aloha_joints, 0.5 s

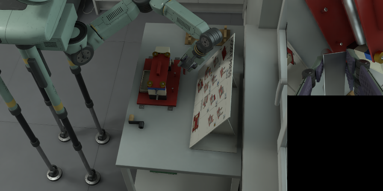R joints -43 108 97 85 62 111 76, 693 45 109, -43 16 -89, -79 42 46, 37. Torso joints 619. Base. Camera 840 -1179 1560, -17 57 -80, 98 15 -11
[-0.752, 1.888, 1.689, 1.477, 1.081, 1.940, 1.329, 0.31, 0.619, 0.000, 0.000, 0.000]

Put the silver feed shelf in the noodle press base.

[-0.672, 1.887, 1.742, 1.486, 0.799, 1.899, 0.785, 0.23, 0.620, 0.000, 0.000, 0.000]
